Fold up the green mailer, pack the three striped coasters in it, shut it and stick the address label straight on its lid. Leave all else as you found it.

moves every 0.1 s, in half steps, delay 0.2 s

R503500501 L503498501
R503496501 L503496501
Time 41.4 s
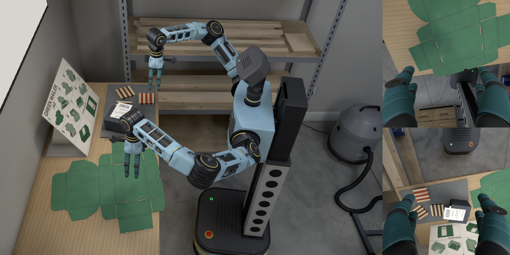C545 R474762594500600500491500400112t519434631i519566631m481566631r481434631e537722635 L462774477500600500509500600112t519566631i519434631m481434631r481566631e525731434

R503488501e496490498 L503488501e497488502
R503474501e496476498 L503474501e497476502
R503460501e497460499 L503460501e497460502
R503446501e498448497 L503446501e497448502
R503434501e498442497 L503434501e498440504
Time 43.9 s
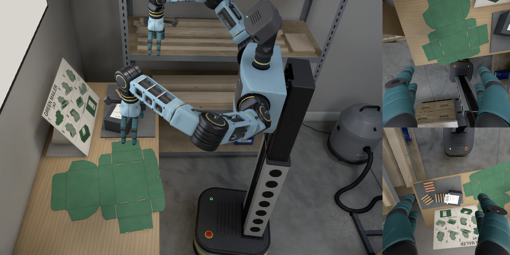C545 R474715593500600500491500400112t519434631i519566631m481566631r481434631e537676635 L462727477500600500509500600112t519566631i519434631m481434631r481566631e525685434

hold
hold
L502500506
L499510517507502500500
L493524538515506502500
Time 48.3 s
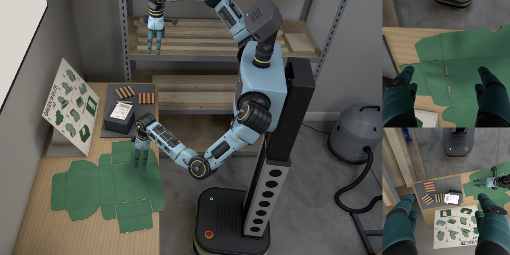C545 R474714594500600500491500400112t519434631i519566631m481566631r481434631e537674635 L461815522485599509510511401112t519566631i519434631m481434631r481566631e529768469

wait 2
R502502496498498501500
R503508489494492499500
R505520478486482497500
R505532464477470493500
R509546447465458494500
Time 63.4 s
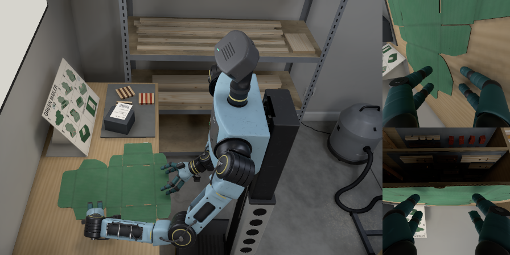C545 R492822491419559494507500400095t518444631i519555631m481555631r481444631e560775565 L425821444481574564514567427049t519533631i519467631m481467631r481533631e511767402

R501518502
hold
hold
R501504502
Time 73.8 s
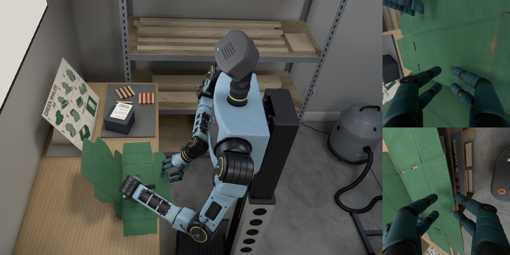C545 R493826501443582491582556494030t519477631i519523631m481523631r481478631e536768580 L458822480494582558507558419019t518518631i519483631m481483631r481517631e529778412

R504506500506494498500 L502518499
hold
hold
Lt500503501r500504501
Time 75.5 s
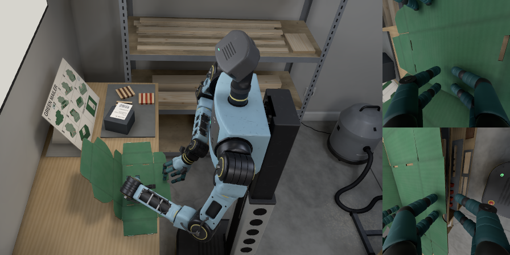C545 R495830502446584494583554510030t519477631i519523631m481523631r481478631e535768580 L458825481493582557510558419018t519517631i519482631m481482631r481517631e529778414

R481500503
R468500506500496500500 Lt500509502
R458500508500496500500 Lr500509502
R462492507501496494500 Lt500509502
R472480504503498482500 Lt500510502r500510502
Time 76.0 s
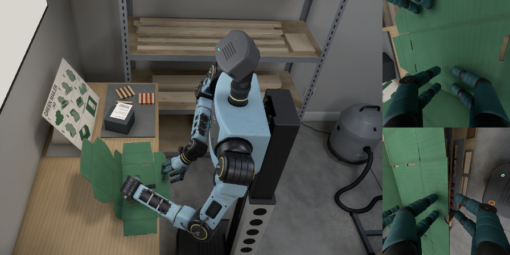C545 R493830503446584493583554510030t519477631i519523631m481523631r481478631e534768580 L458825481493582557510558419019t519517631i519482631m481482631r481517631e529778414

R479468501504500469500
R483460499506500456500
R479458497507500451500i500498500
R475458494506498446500 Lt500510503r500510503
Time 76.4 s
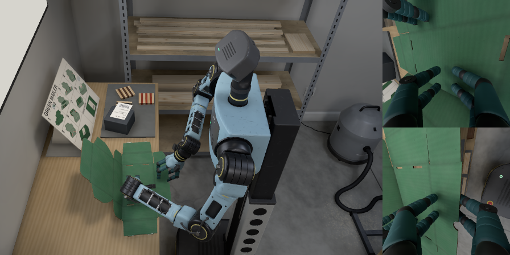C545 R488828504452588493587548512031t519477631i519525631m481525631r481478631e530766581 L458825482493581557510558419019t519518631i519482631m481482631r481518631e529778414

R470460493508498445500i500496499m500496499
R464464492508498445500i500495499m500494499
R459464491505500452500
R452464488504500465500i500494499m500493499
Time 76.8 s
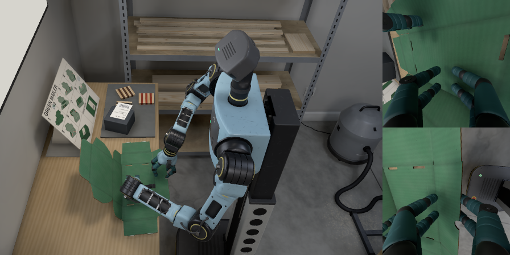C545 R485823504477597497596523514033t519477631i519526632m481527632r481477631e522766578 L458825482493581558510558419019t519517631i519482631m481482631r481518631e529778414

R443468489i500494498
R436476488501500490500m500493498 Lt500511502
R431486489i500495498
R430498487
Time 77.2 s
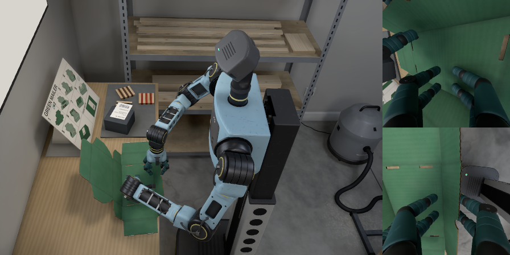C545 R479818503498600500599502514031t519477631i519524632m481525632r481477631e513765571 L458825482493581558510558419019t519518631i519482631m481482631r481518631e529778414

R431512489i500495499m500494498
R434526489
R447528491i500495499
L505512497499502498500
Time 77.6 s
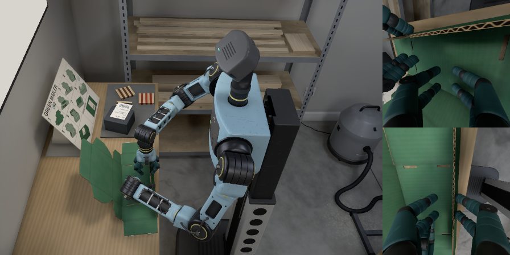C545 R469817501501600500599499514030t519477631i519523631m481524631r481477631e507764567 L458825482492581558510558419019t519518631i519482631m481482631r481518631e529778414

R489506497i500495499m500494499
R507492500
R524482504i500493499m500491499 Lt500511502
R539476506i500493499
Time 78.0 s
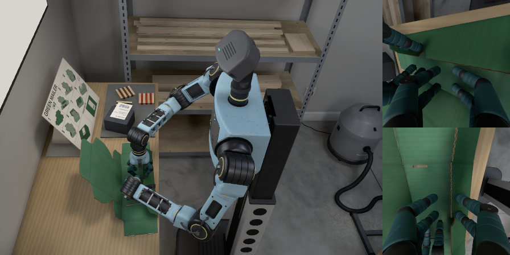C545 R463820500501600500599499514031t519477631i519525631m481525631r481477631e505764563 L458825482492581557509558419019t518518631i519482631m481482631r481518631e529778414

R552478507
R562484508 Lt500512502
R556494507t500505500i500501500m500499500r500505500
R538500504i500503501m500502501
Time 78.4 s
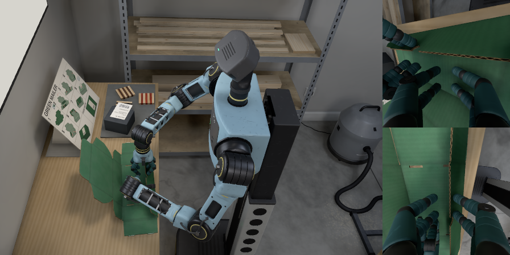C545 R468817501500600500599500514026t519477631i519520630m481520631r481477631e507764566 L458825482493582557510558419019t518518631i519482631m481482631r481518631e529778414

R523504502t500505500r500505500 Lt501512502r500511502
R510506501t500505500m500502500r500505500
R507506500t500505500r500505500
R506506501t500505500r500505500
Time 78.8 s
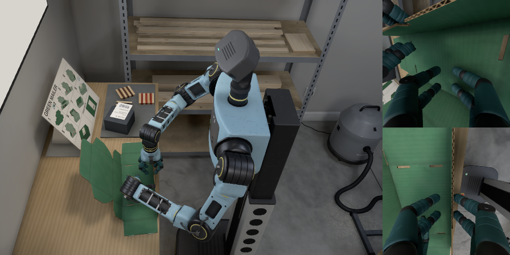C545 R475816502500600500599500514023t519482631i519521631m481521631r481482631e510764569 L458825482493582557510558419019t518518631i519482631m481482631r481518631e529778414

R506506501t500505500r500505500
R504506500t500505500r500505500
R504506500t500505500r500505500 Lt500512503
R506506498t500505500r500505500
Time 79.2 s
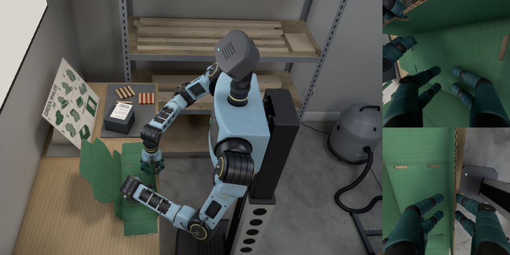C545 R476817502500600500599500514017t519488631i519522631m481522631r481487631e511765570 L458825482493582557510558419020t519518631i519482631m481482631r481518631e529778414

R504506500t500505500r500505500
R504508500t500506496i500487496m500488496r500511494
R502512499t500516490i500470487m500471487r500525484
R502514499t500523482i500458473m500459474r500535470
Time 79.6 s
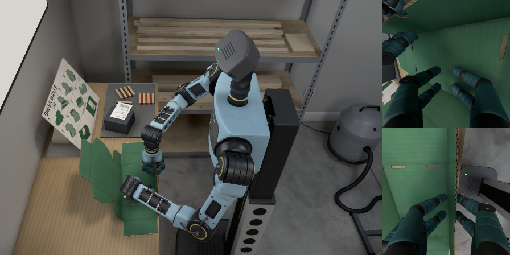C545 R477818502500600500599500514011t519494631i519522631m481522631r481493631e511765570 L458825482493582557509558419020t519518631i519482631m481482631r481518631e529778414

R499512498t500522483i500462472m500462473r500533469
Rt500521484r500532470
Rt500520485 Lt501511503
Rr500531471 Lr500510503
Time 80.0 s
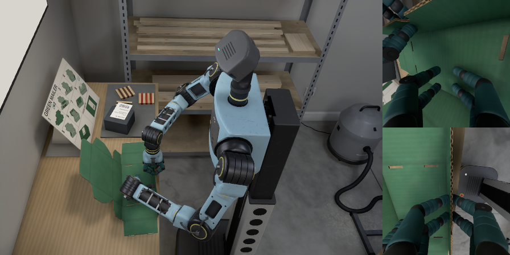C545 R477819502500600500599500514000t519501626i519513629m481513628r481501627e511765570 L458825482493582557509558419020t518518631i519482631m481482631r481518631e528778414

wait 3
L503500501499496498500
L503488505499494498500r500510502
L502482506499492498500
L504482502t500497501i500505500m500505500r500497501
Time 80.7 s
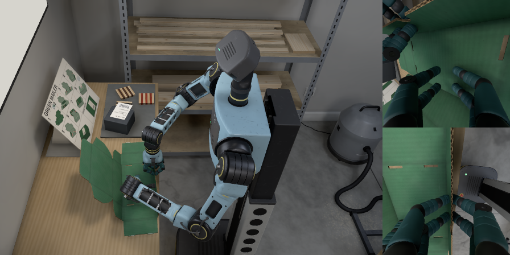C545 R477819502500600500599500514000t519501626i519513629m481513628r481501626e511765570 L458824482493582557510558419021t519520632i519482631m481482631r481519632e529778414

L511486484498496501500t500491499r500491499
L522490460496498500500t500488498i500505500m500506500r500489498
L538496429492500498500t500489498i500505500m500506500r500489498
L551500404489500497500t500491499i500505500m500505500r500491499
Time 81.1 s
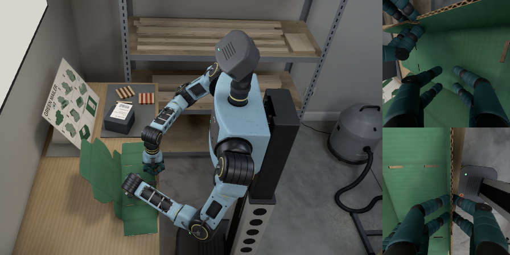C545 R477819502500600500599500514000t519501626i519513629m481513628r481501626e511765570 L459822482491582556513557419016t519518633i519486631m481486631r481519633e530778414

L559500383485500498500t500493499i500505500m500506500r500493499
L561500372483500496500t500494500i500505500m500506500r500494500e567484418
L560498366483502496500i500505500r500494500e565476416
L555498366483502496500t500493497i500510496m500510496r500490496e560470419
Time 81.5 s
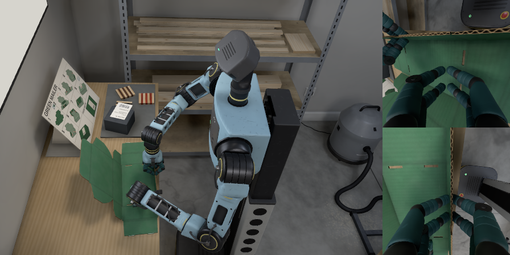C545 R477819502500600500599500514000t519501626i519513629m481513628r481501626e511765570 L466822467491586551514552415000t519507631i519491631m481492631r481509631e537778404

L548496380486502497500t500488494i500518491m500518491r500483491e553468426
L543496402487502499500t500495498i500507497m500507497r500493497
L548498437489500497500t500497499i500506498r500495498
Rt500519487i500463472m500463473 L560500467491500496500i500505498m500505498
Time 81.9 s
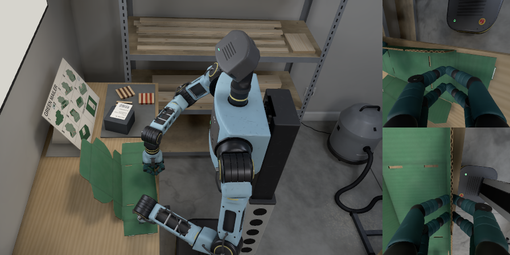C545 R477819502500600500599500514000t519501626i519513629m481513628r481501626e511765570 L474821447493590544514544412000t519504631i519493631m481495631r481506631e547774392

L579506490493500497500i500505498r500496498
L592510504t500497499i500505498
L592516515502500499500t500497498m500505497
L578518526507500500500
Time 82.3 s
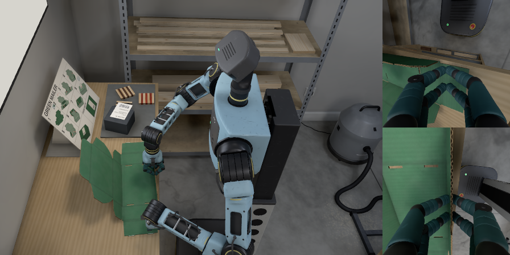C545 R477819502500600500599500514000t519501626i519513628m481513628r481501626e511765570 L484821441494592540515540410000t519505632i519493632m481494632r481507632e554770385

L550518542518500503500e550492511
L525514555527500505500i500505497r500495497
L508508561528500504500
L500504557524500504500t500497499
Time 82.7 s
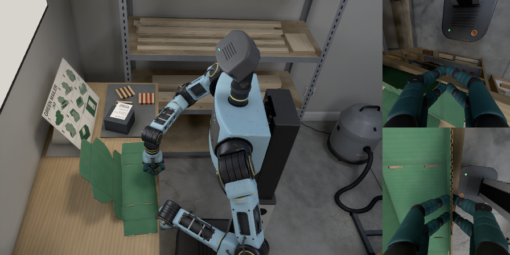C545 R477819502500600500599500514000t519501627i519513628m481513628r481501626e511765570 L496824445493590544514544412000t519505631i519493631m481494631r481507631e565767384

L497502544518500503500i500504498
L493502530513500501500r500496498
L476502518t500498498m500504498
L453500508
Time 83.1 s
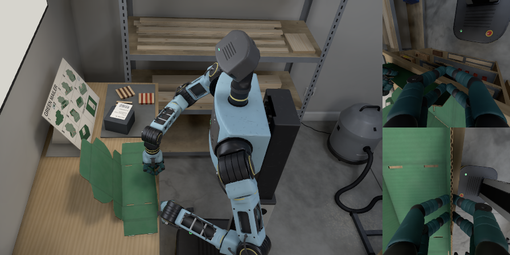C545 R477819502500600500599500514000t519501627i519513628m481513628r481501626e511765570 L496825454491583555513555418000t519505631i519493631m481494631r481507631e567768387

L431500503
L417500500
L414500507e429528530
L418500516
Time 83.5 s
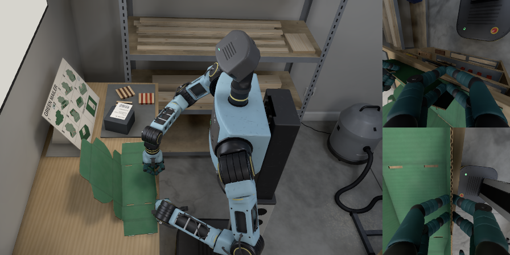C545 R477819502500600500599500514000t519500627i519513628m481513628r481501626e511765570 L489825456491582557513557419000t519506630i519493631m481494631r481507631e562771389

L435500529
L456498542
L472498560r500496498
L481498576
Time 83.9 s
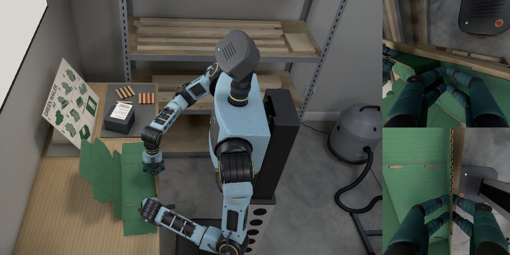C545 R477819502500600500599500514000t519501627i519513628m481513628r481501626e511765570 L477825458492582557513557419000t519506630i519493631m481494631r481507631e552775394

L490500577
L497500570501500502500i500502499m500503498
L502500548i500502499
L504500521t500498499
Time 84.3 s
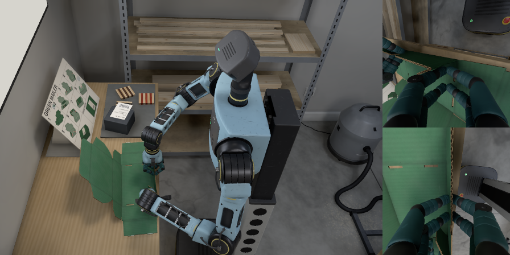C545 R477819502500600500599500514000t519501627i519513628m481513628r481501626e511765570 L474825469491582557513557419000t519507630i519494630m481494631r481507630e546778400

L503500493
L500500469t500493497i500510495m500511495r500490495
Ri500462471m500463472r500531472 L501500450t500484492i500522487m500523487r500478487
L503500434t500483491i500524485m500525485r500475485e516490466
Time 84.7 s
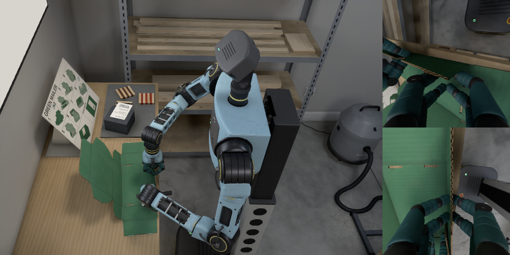C545 R477819502500600500599500514000t519501627i519513628m481513628r481501626e511765570 L474825473491582557513558419000t519506630i519493630m481494630r481507630e545778403

L505500426t500481489i500528481m500528481r500471481
L505498421498500501500t500478487i500532477m500532477r500468477
L491486411490500504500t500476484i500536473m500536472r500464473
L473474401484500508500t499473482i500539468m500539467r500461468
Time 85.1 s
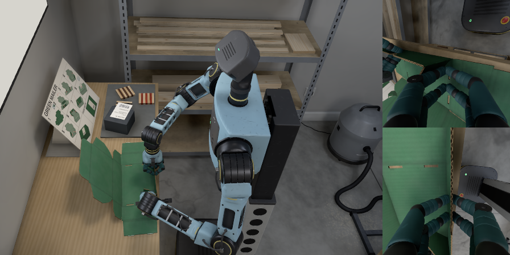C545 R477819502500600500599500514000t519500627i519513628m481513628r481501627e511765570 L475825463491582557513558419000t519504629i519494630m481496630r481505630e547777398

L452466393476498510500t499471479i500542463m500541462r500459463
L435466397472498513500t500476483i500536471m500536470r500464471
L423472416472498513500t500481488i500530479m500529478r500471479
L414482438478498509500t500487493i500521487m500521487r500479487e438494499
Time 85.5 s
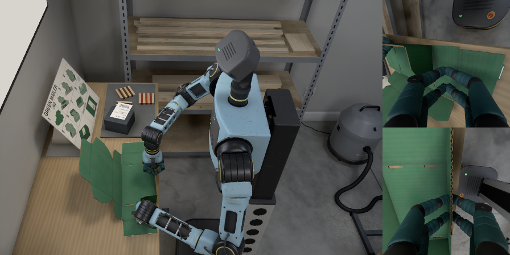C545 R477819502500600500599500514000t519500627i519513628m481513628r481501627e511765570 L470821447487586550511551415000t518503629i519494630m481496630r481505630e548774390

L398492458486500500500t500494496i500512493m500512493r500488493e413498519
L383498472493500493500t500501500i500502499m500502499r500498499
L377502478499500487500t500501500i500501499m500501499r500499499
L383504484501500487500r500499499
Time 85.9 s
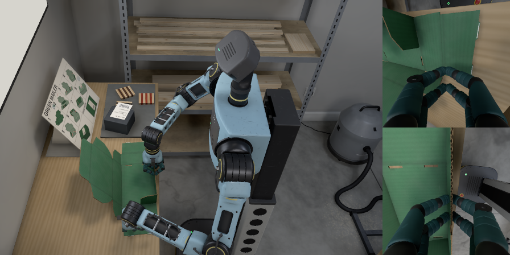C545 R477819502500600500599500514000t519500627i519513628m481513628r481501627e511765570 L456819437484590540510542410000t519505629i519494630m481495630r481506630e539772388

L405506489503500486500
L429508495507500489500
L457516511515500493500
L478522526522498501500
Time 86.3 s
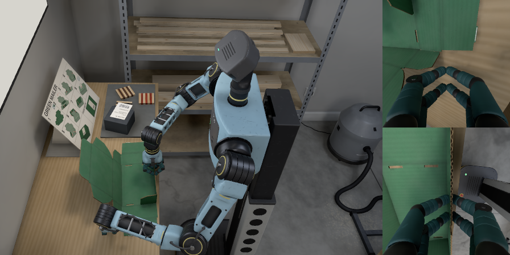C545 R477819502500600500599500514000t519501627i519513628m481513628r481501627e511765570 L439819434491591541513542410000t519506630i519493630m481494630r481507630e520769395

L493526538524498504500
L499524540522498505500t500502501i500498501m500498501r500502501
L501520535518500503500
L500514526i500499501
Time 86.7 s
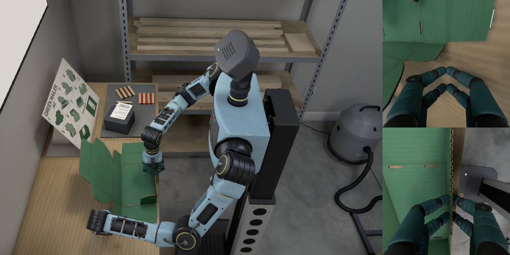C545 R477819502500600500599500514000t519500627i519513628m481513628r481501627e511765570 L435823438492586550514551415000t519506630i519492630m481494630r481508630e515768399

L501508516507500500500t500500501i500501500r500499500
Rt500518488i500462470 Lt500499500i500502500m500501500
Lt500502500i500499500m500499500r500502500
Lt500489494i500517491m500517490r500484491
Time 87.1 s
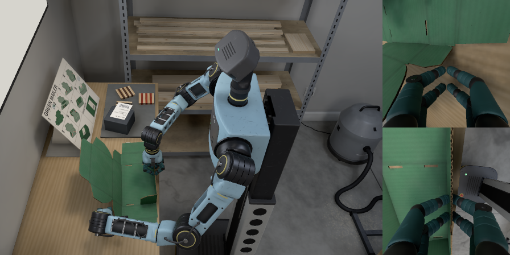C545 R477819502500600500599500514000t519500627i519513628m481513628r481501627e511765570 L435825442491582556513557419000t519508631i519492631m481492631r481509631e515769401

Lt500477485i500532476m500533475r500468476
Lt500472479i500539464m500539464r500460465
Lt500478484i500532473m500533473r500467473
Lt500484490i500525482m500525482r500475482
Lt500491494i500517489m500517489r500483489
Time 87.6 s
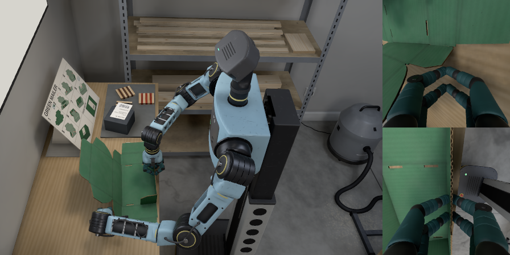C545 R477819502500600500599500514000t519500627i519512628m481513628r481501627e511765570 L435825443491582556513557419000t519505628i519495629m481496629r481505629e515770401

L500502500t500497498i500507495m500508495r500492495
Lt500503501i500497500m500498500r500502500
Lt500503502i500496501m500497501r500503501
Lt500503501m500498500
Lt500495498i500507497m500507496r500493496
Lt500482490i500525484m500525483r500475484
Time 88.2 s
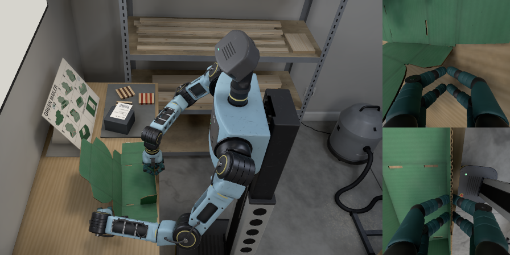C545 R477819502500600500599500514000t519500627i519512628m481513628r481501627e511765570 L435825443491582556513557419000t519509630i519492629m481493629r481508629e515770402

Lt500473481i500536468m500536468r500464468
L503500501t500477484i500533472m500532472r500467472
L524500504t500484489i500525481m500525481r500475481
L549500510501500502500t499490493i500517488m500517488r500483488
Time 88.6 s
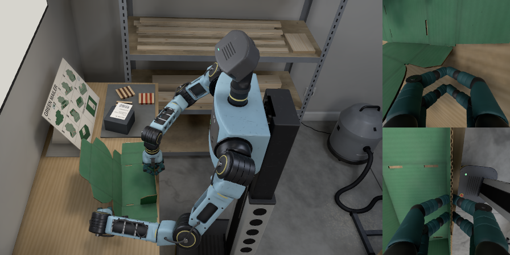C545 R477819502500600500599500514000t519500627i519512628m481513628r481501627e511765570 L435825443491582556513557419000t519505628i519496627m481496627r481505627e515770402

L574500520t499496498i500509495m500509495r500491495
L588500532t500502501i500499500m500499500r500501500
L589500548t500505502i500494502m500494502r500505502
L582500559i500494502
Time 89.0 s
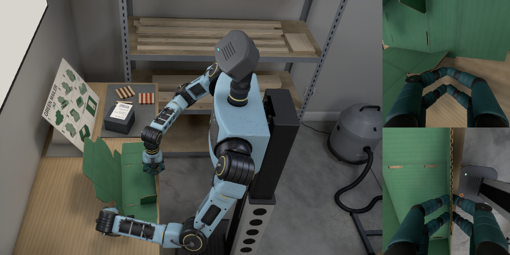C545 R477819502500600500599500514000t519500627i519512628m481513628r481501627e511765570 L442825444490582556513557419000t518507628i519496627m481495627r481507627e520772400

L560500566t500499499i500502499m500502498r500497498
L539500570t500484492i500522487m500522486r500478486
L516500578t500473482i500535471m500536470r500464470
L500500587r500468473
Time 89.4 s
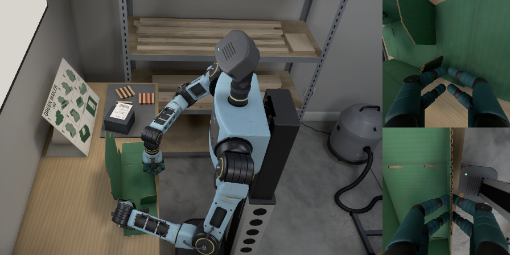C545 R477819502500600500599500514000t519500627i519512628m481513628r481501627e511765570 L454825453490582556513557419000t519509628i519494627m481493627r481508627e531775399

L491500584t500483489i500524481m500525481r500475481
L487500574t500489494i500516489m500517489r500482489e478508547
L491498550t500495498i500508495m500509495r500490495
L496498524t500501501i500499500m500500501r500499500
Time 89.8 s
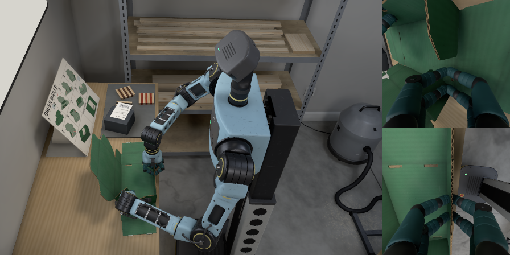C545 R477819502500600500599500514000t519500627i519513628m481513628r481501627e511765570 L454825466491582557513557419000t519506627i519497626m481496626r481506626e530777404

L503498486t500506503i500493503m500494503r500506503
L511500453i500493503
L514500428t500498500i500502500m500502499r500498499
L516502417t500483491i500523487m500522486r500477486
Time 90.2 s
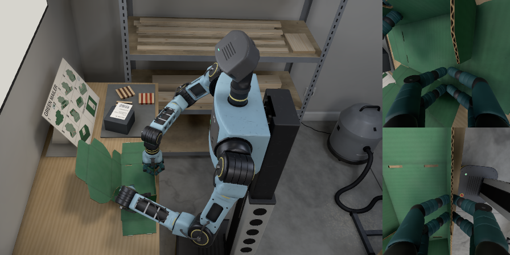C545 R477819502500600500599500514000t519500627i519513628m481513628r481501627e511765570 L454825469491582557513557419002t519510629i519492627m481493628r481509628e529777408

L515500429t500472481i500537470m500536470r500464470
L513496445i500533469m500533470r500467470
L514470465489500497500t500485489i500523481m500524481r500476481
L516440476478500495500t500505500i500498498m500498498r500500498
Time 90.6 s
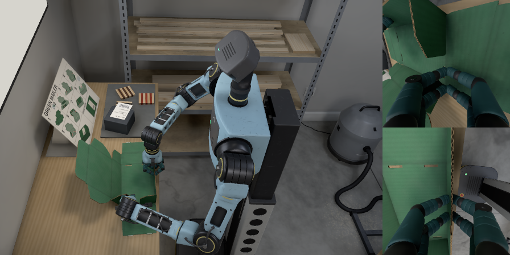C545 R477819502500600500599500514000t519500627i519513628m481513628r481501627e511765570 L456825457491582557513557419000t519506627i519497626m481496626r481506626e533776401

L520420487465500494500t500522504i500476505m500476505r500523505
L526418496458500493500t500524504i500472506m500472505r500526505e471490495
L530434514455500493500t500517503i500478505m500479505r500521505
L532456532455500493500t500505501i500490502m500491502r500509502
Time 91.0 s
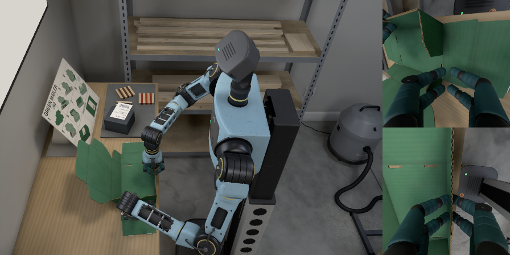C545 R477819502500600500599500514000t519500627i519513628m481513628r481501627e511765570 L459817453492588547514547413017t519519630i519486628m481485628r481515628e533775397

L530476552460500492500t500499501i500498501m500498501r500501501
L526486564465500494500t500498500i500501500m500501500r500498500
Rt499517489i500462469m500463472 L519492552476500496500t500498500i500502500m500502500
L511496533t500498500i500502500m500502500r500498500
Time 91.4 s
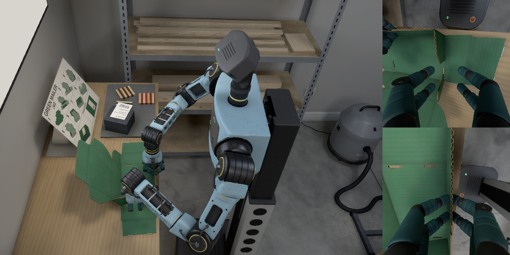C545 R477819502500600500599500514000t519500627i519513628m481513628r481501627e511765570 L463810458496597525515526405041t519529631i519471631m481471631r481529631e527774400

Lt500498500i500502500m500502500r500498500
Lm500502500r500498500
Lt500499500
Li500501500
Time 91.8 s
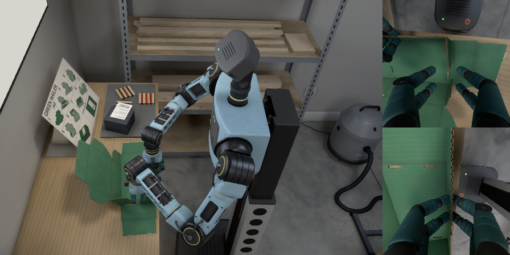C545 R477819502500600500599500514000t518500627i519512628m481513628r481501627e511765570 L465809463497598517516518403037t519526631i519474631m481473631r481527631e523775405

Rt500516490i500463471m500464474r500529475 Lt500499500i500501500m500501500r500499500
Rt500511495i500469479m500470482r500523483 L496514498i500501500m500501500
Rt500507497i500474484m500475486r500519487 L492530495497502499500t500499500i500501500m500501500r500499500
Rt500505498i500477487m500479489r500516490 L489546493i500501500m500501500r500499500
Rt500504499i500480489m500481491r500514492 L487550494496502500500t500495500i500504500m500505500r500495500
Rt500503499i500482490m500483492r500513493 L491538496t500495500i500505500m500505500r500495500
